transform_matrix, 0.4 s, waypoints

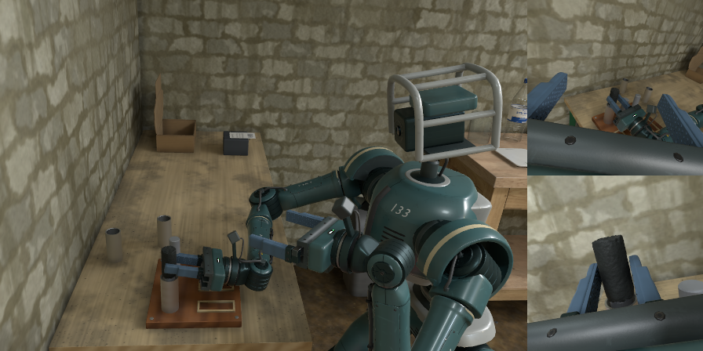R 622 -36 146, 98 -8 20, -9 -100 0, 35. L 449 197 357, 68 -73 -7, -73 -68 -3, 110. Base. Camera 664 903 780, -23 -89 -40, -97 23 6
right matrix: -0.199 -0.085 0.976 0.622 0.013 -0.996 -0.084 -0.036 0.980 -0.005 0.200 0.146; gripper: 0.035
left matrix: 0.027 -0.729 0.684 0.449 -0.070 -0.683 -0.727 0.197 0.997 -0.028 -0.070 0.357; gripper: 0.110
base: 0.000 0.000 0.000

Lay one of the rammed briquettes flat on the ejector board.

right matrix: -0.172 -0.086 0.981 0.622 0.008 -0.996 -0.085 -0.036 0.985 -0.007 0.172 0.148; gripper: 0.030
